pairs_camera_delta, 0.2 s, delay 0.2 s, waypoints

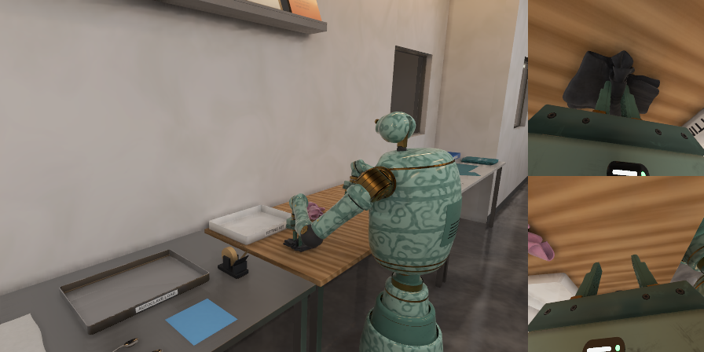R 482 154 1856, -20 98 7, 77 20 -61, 54. L 167 331 1643, 0 97 23, -82 -13 56, 17. Base. Camera 706, -1 -98 -22

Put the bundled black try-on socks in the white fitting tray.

R: position x=+0 y=+0 z=+0 | L: position x=+0 y=-1 z=+0 rotation rx=-0.4 ry=+0.0 rz=+0.0 grip=-8 | base forward=+0 left=+0 turn_left=+0.0
